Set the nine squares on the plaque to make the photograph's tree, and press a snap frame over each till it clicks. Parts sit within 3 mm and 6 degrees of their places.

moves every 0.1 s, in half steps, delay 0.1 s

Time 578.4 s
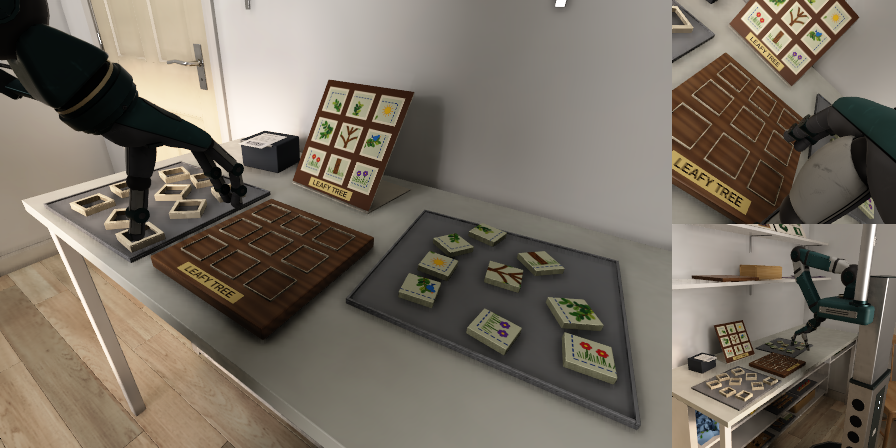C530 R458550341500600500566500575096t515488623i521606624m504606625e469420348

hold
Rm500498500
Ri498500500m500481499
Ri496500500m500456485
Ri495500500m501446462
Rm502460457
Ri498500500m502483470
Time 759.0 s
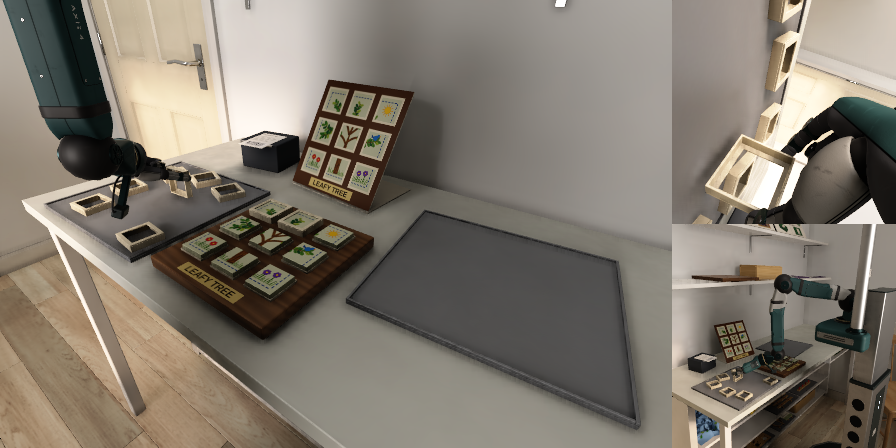C530 R415573427554547570421501561036t515512625i515583625m507543568e411456370

R500510500
R500512500
R499510496498500501500
R494504489496500505500
R490500483492500506500
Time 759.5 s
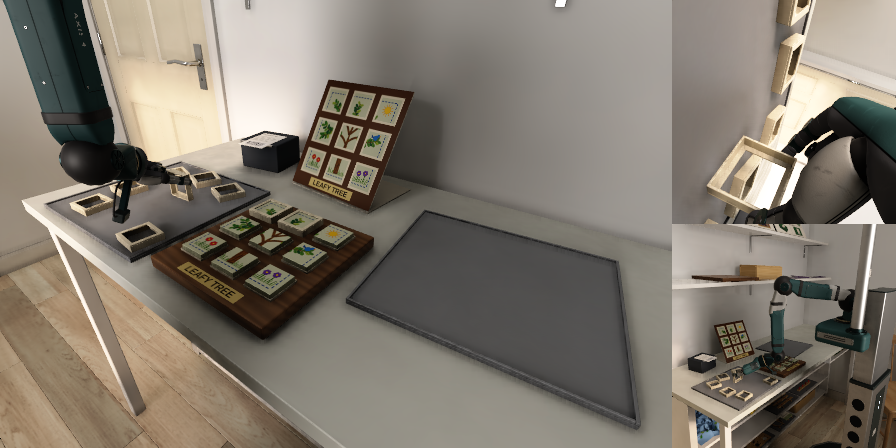C530 R415575426554548570421500561036t515512625i515583625m507543568e411458370

R486502481490500507500
R486504481489502508500
R487504482489502508500
R488506484490502507500
R486510485490502507500
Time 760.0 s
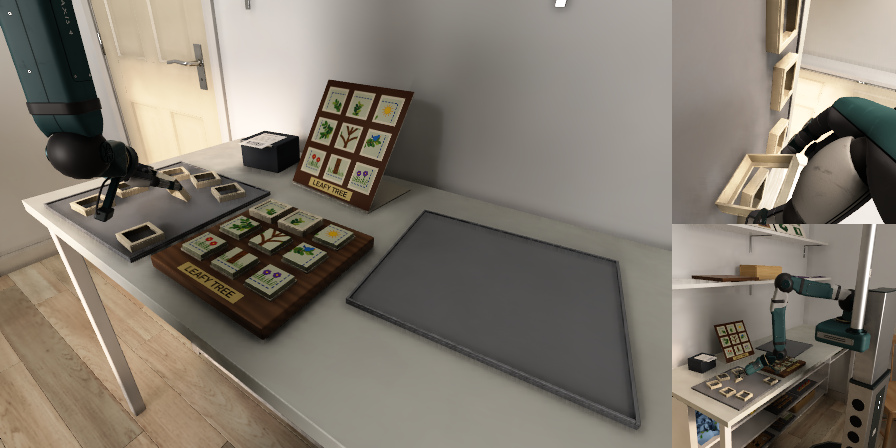C530 R412576422551557565421500562036t515512625i515583625m507543568e409455370

R488512487489502508500
R489514488489502508500
R489516488490502507500
R488518491490502507500
R490518493489504508500
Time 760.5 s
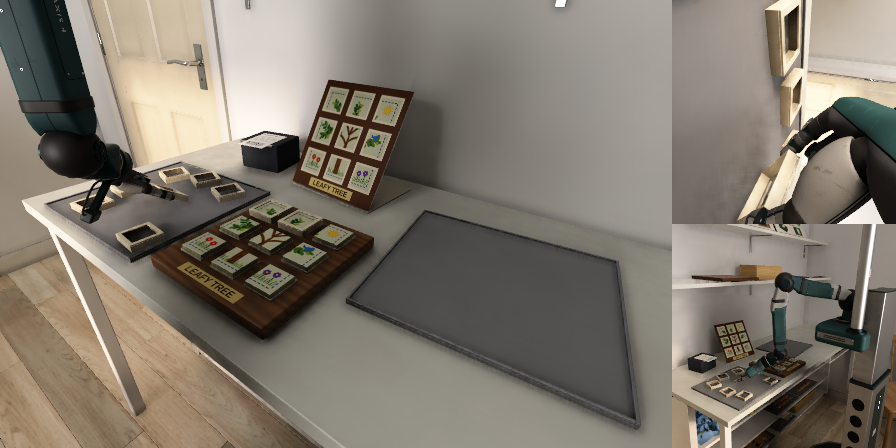C530 R408580418548566558423500563036t515512625i515583625m507543568e408454369

R492520496490504510500
R493518498492504509500
R496512498
R497504500498500501500
R500500500
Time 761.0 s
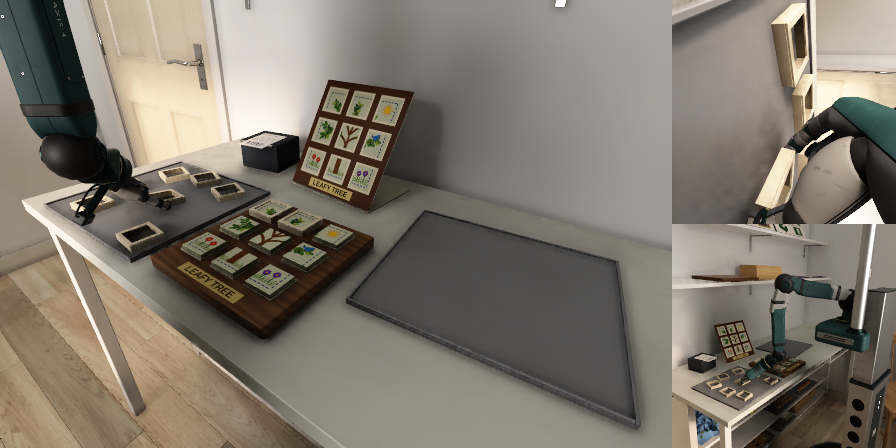C530 R407584417546572552425500566036t515512625i515583625m507543568e407455370

Rt499504499i501495500m500501499
Rt500503500i501497500m500500499
R500502500t500501500i500499500m500499500
Rt501499500i500502500m500499501
R500500500t500497500i499504500
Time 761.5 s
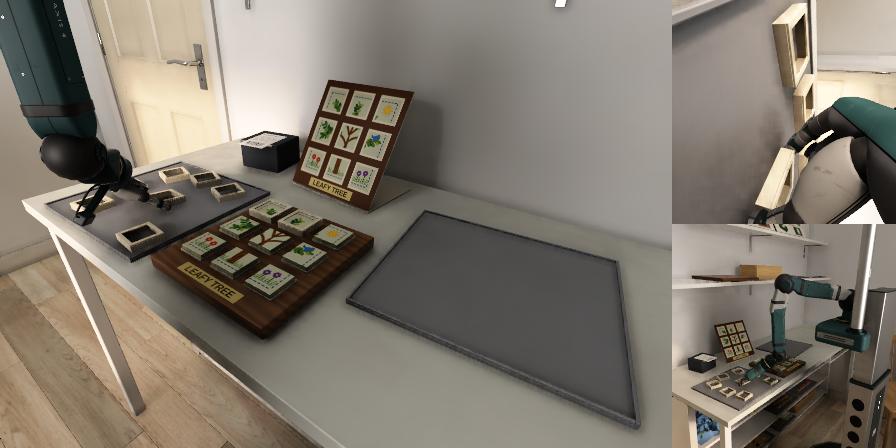C530 R407585417546572552425500566037t515511624i515583625m507543568e407455370

R500496500t501493500i500506500
R500492500t500493500m500500503
R500486500t500496500i500502500m500500504
R503476500m500501504
R506472505502500499500m500501503
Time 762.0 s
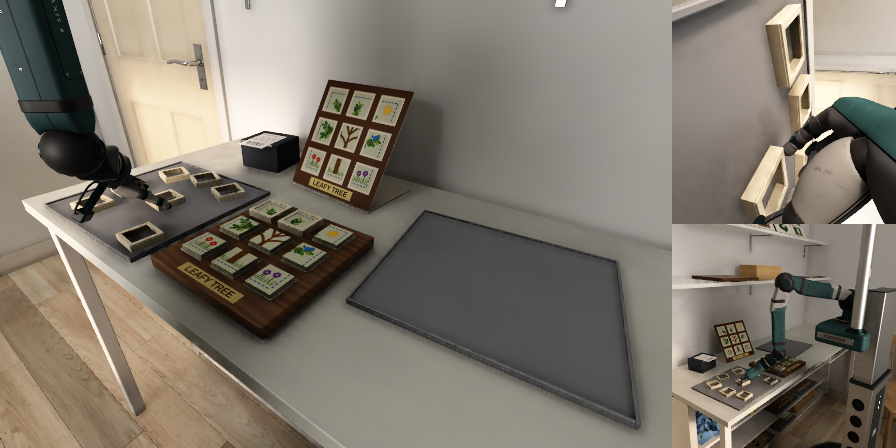C530 R407582417546572552425500566047t515504624i515589625m507543572e407454369

R515482516503500498500
R518496521505502496500
hold
R504500505502500499500
hold
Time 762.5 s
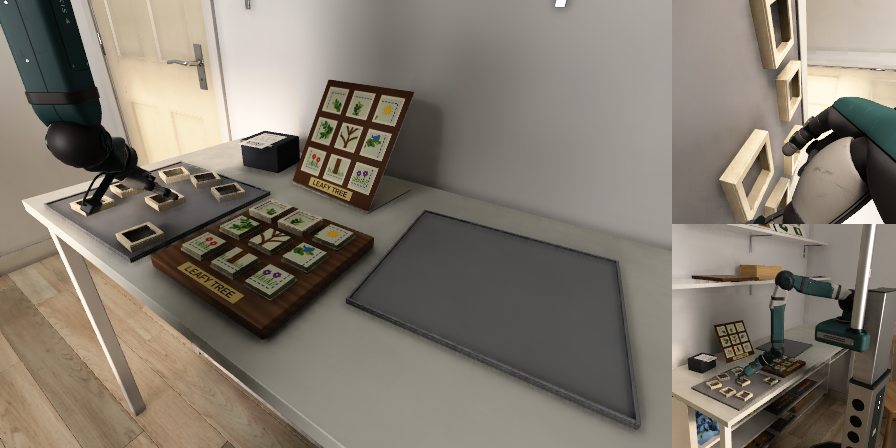C530 R409579420548570554425500566047t515504624i515589625m507544574e408452369

hold
R498510501t500505500i500495500
R494518502
R496522501500498500500i500495500
R498520501t500504500i500495500
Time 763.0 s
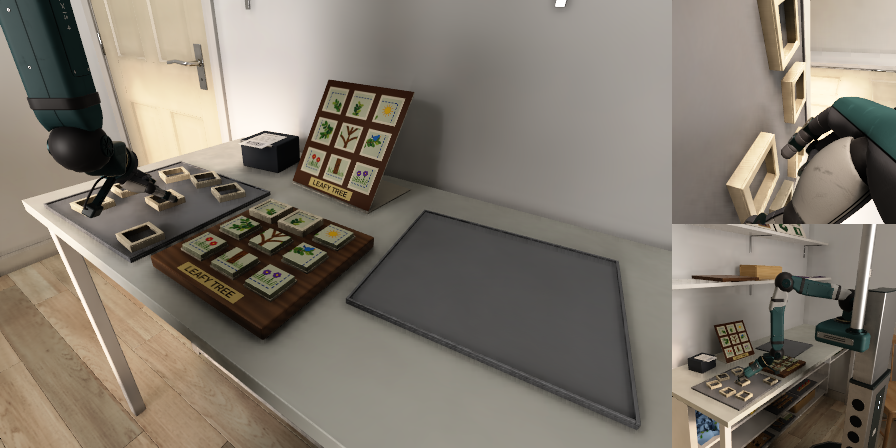C530 R409582421547570554425500566041t515508624i515585625m507544574e408454369

R500514500t500504500i500495500
Rt500504500i500495500
Rt500502500i500497500
R500500500497502502500t501503500i501496500m500500498
R501498502487512512500t501504500i501495500m500500497
R502494506475524526500m500500497
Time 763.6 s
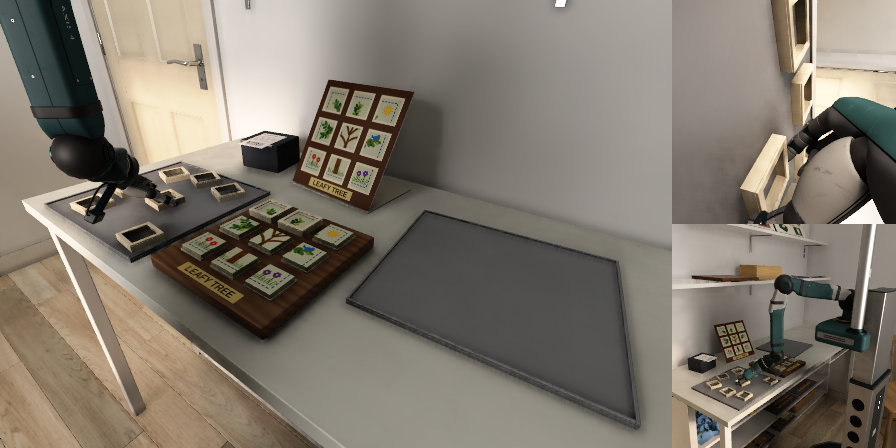C530 R409584421547570553425500566038t514510624i515582625m507544573e408456370

R504494509463544545500t501505500m500500497
R507494512459560555500
R508494511463572560500m500500497
R509494508473576560500
R506496505484568549500
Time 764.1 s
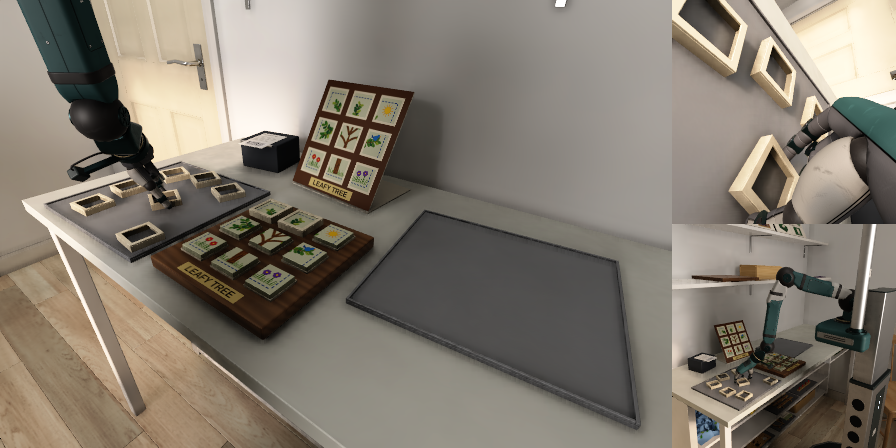C530 R409584421527595513459499591037t515510624i515581625m507544569e411447368

R507500502492552536500
R503500500497528520500
hold
hold
R503500500500500500500
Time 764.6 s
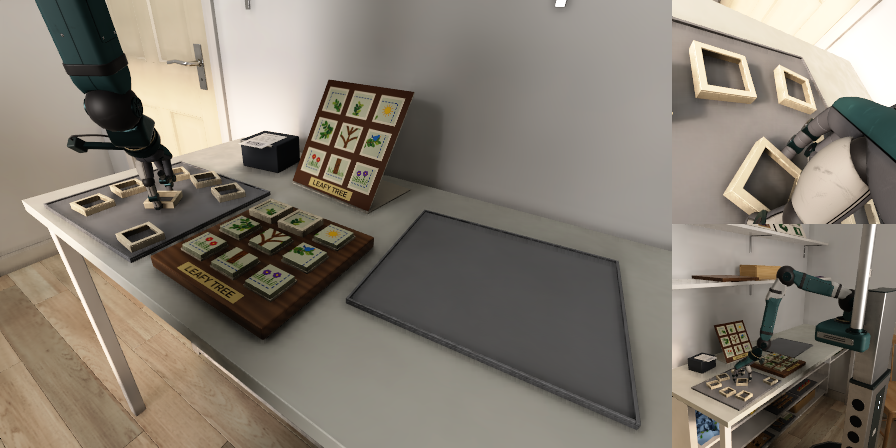C530 R409584422502600500496500600037t515510625i515581625m507544567e414446368

Rt501506500i500493500
R500500500t502513499i501487499
R500498500t502520497i502480497m500500498
R500484500t502521497m500500497
R505468496500502500500t501522497i502479496
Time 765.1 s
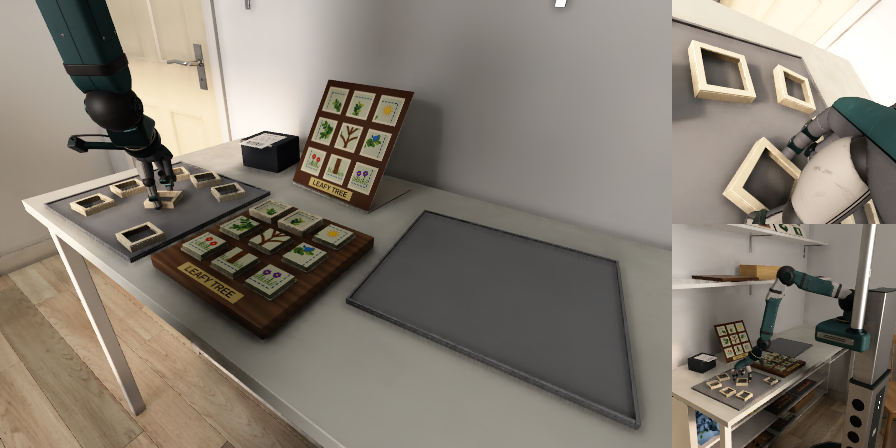C530 R410583422502600500496500600036t516511624i515580626m507544567e414446368

R531448484500506500500t501521497m500501498
R564436469499512498500m500501498
R605436454498520497500
R633448441496526498500
R648470434495530496500
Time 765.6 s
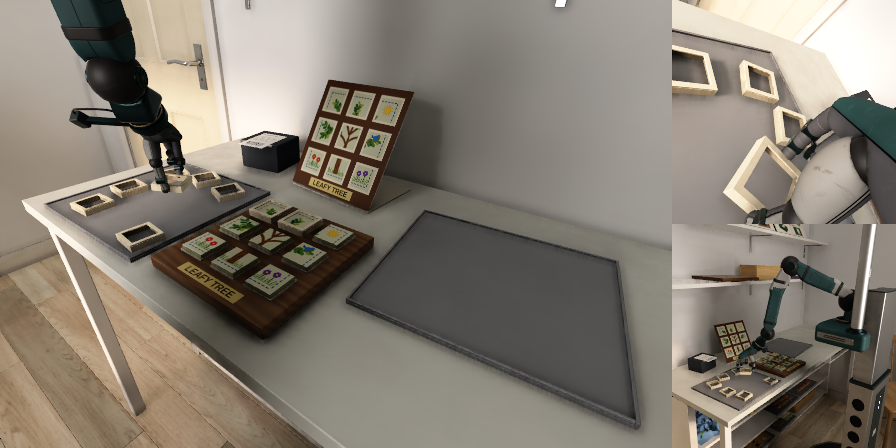C530 R422571416503600500504500600036t516511624i515580625m507545563e421433362

R651486432495530496500
R654496432495532496500
R656500431496534495500
R656504431496534495500
R656508428495532496500
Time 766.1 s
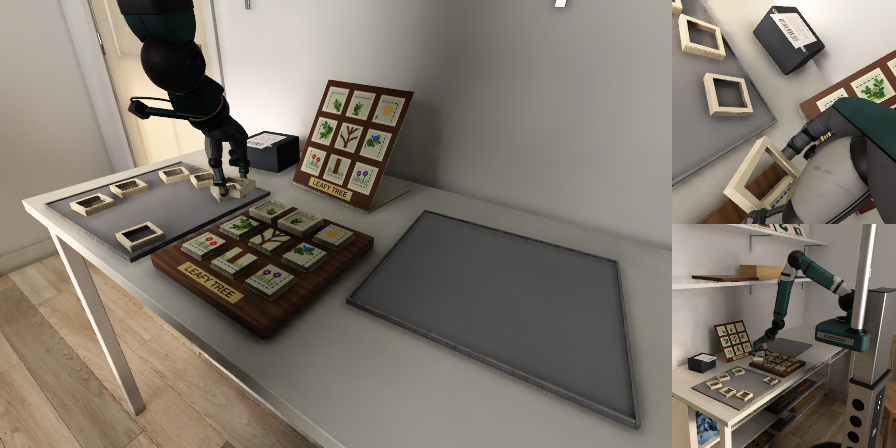C530 R458566399504600495531503595036t516511624i515580625m507545563e443427353

R656514428495532496500
R651520432496532498500
R629526442496526498500
R598526454496518498500
R557518473499510498500
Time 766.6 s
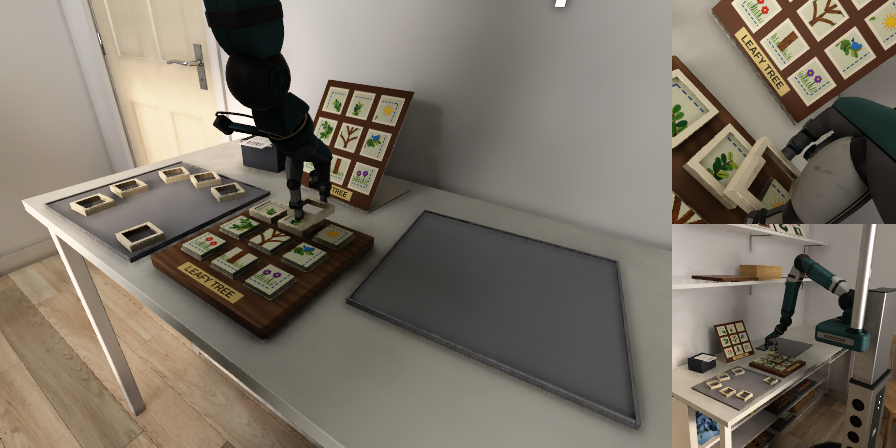C530 R494570383503600491556506583036t516511624i515580625m507545563e464431343

R525508486
hold
hold
hold
R502500499500500500500
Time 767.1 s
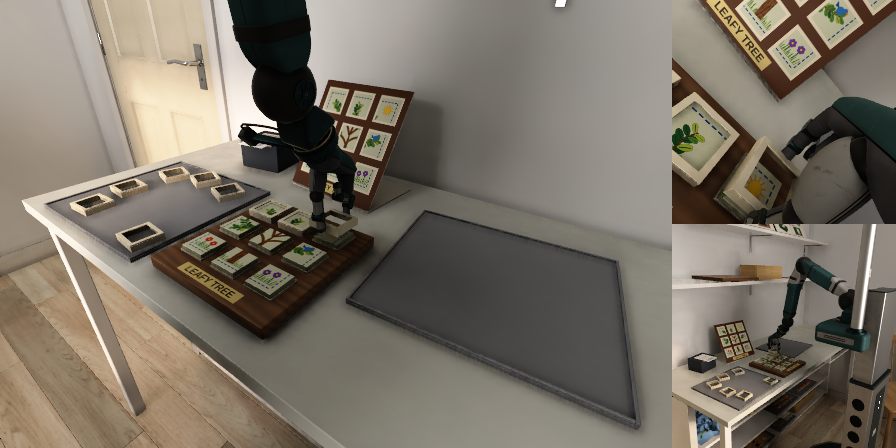C530 R501572379504599490559506580036t516511624i515580625m507545563e468434341

R502502499
R503508498
R503518498
R502526499
R500526500502500499500
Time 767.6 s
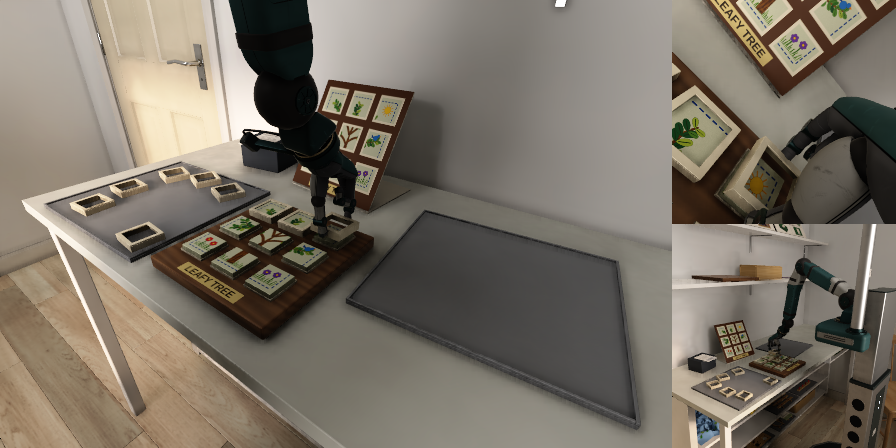C530 R502575379504599490560506580036t516511624i515580625m507545563e469435341

R500516500
R497508500
R494502499
R493502498502500499500
R496502498505500496500t500521497
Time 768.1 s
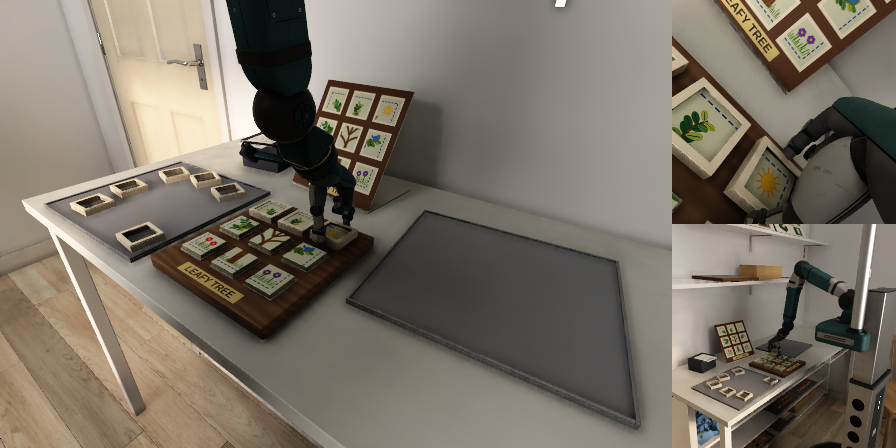C530 R501578379505599491560505580036t516512624i515580625m507545563e470439343

R499504498506500495500
R499504498504500495500
R502504499502500496500
hold
R500500500
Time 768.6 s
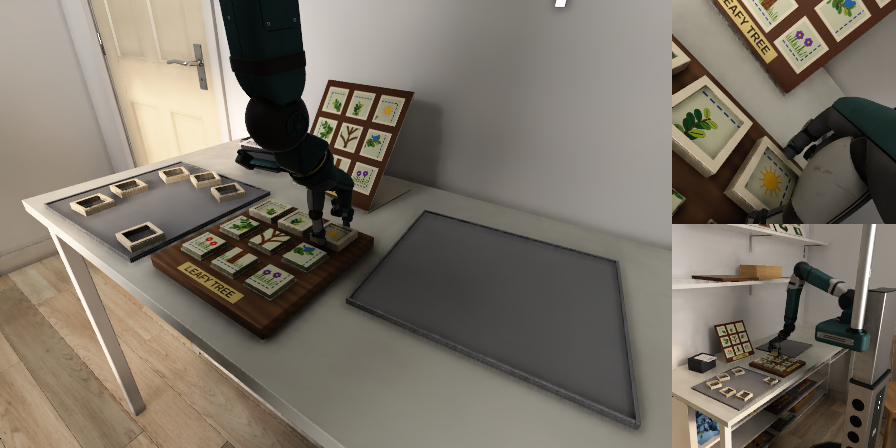C530 R502579379508599494560500580036t515512624i515580625m507545563e470440343

R500500500500500500500
hold
R500502500t501530494i503470493
R498508501t502534493i504467492
R498514501t502534492i504467491
R498518501
R498522501
R497526500
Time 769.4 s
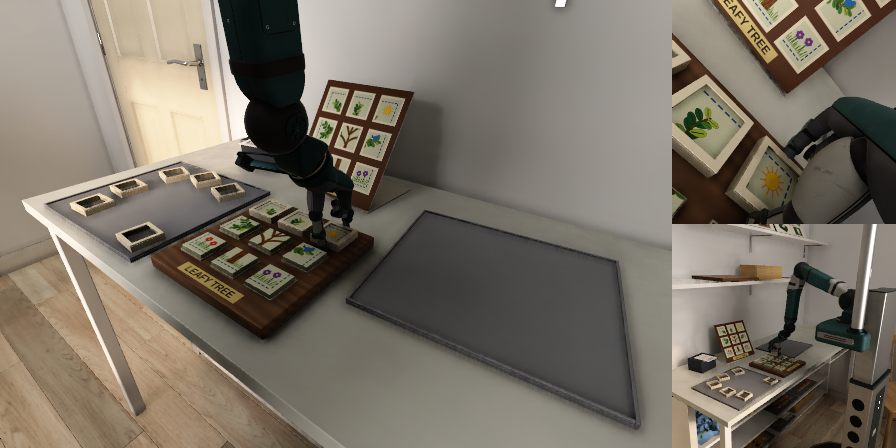C530 R501580379509599495560499580035t515512624i515579625m507545563e470441343

R499526498
hold
hold
R498512497t502527496i503476495
R498502497t501509499i501492499
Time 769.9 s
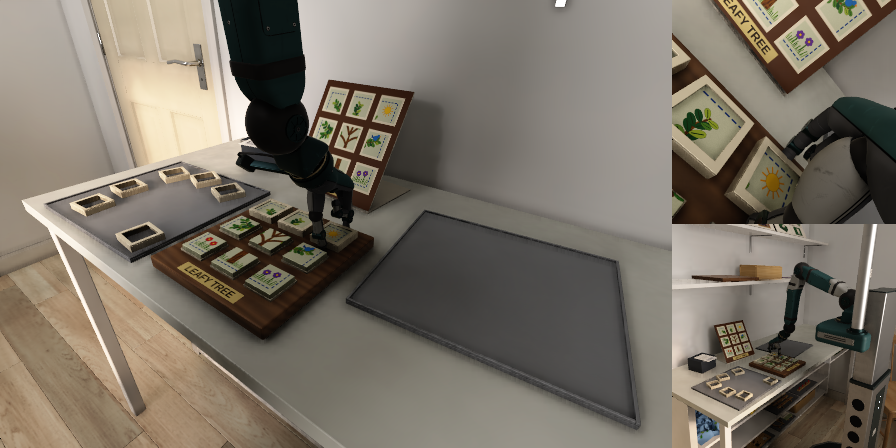C530 R502580379508600495560499580036t514511624i515579625m507545563e471441343

R499498498t500499500i500501500
R498496497t500496500i500502500
R499494498t500495500i500503500
R499490498t500492500i500508500m500499505
R499478498t500495500i500508500m500499506
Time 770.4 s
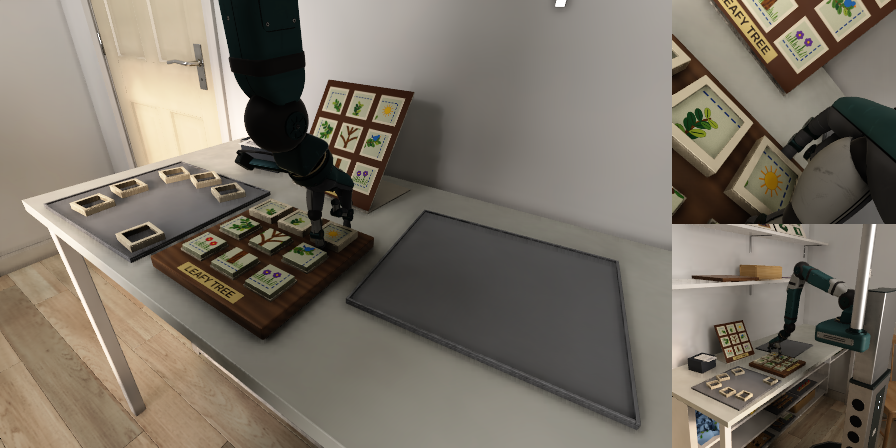C530 R501579379508599494560500580043t515507624i515584625m507545563e470440343

R494468502500498500500t500498500i500505500m500500506
R473462520499488498500t500501500i500501500m500500506
R447464542496478495500m500500505
R416470565497464492500
R392476583494454489500
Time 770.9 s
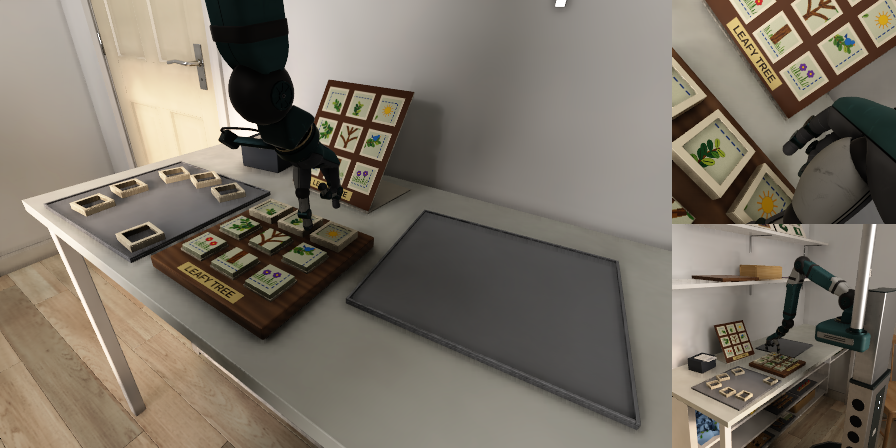C530 R494570384511599494551499586048t515504624i515590625m507544573e465433343

R378486591494448489500m500500501
R375492593496448488500
R372498593499450488500
R372500593499452488500
R371502594500452487500
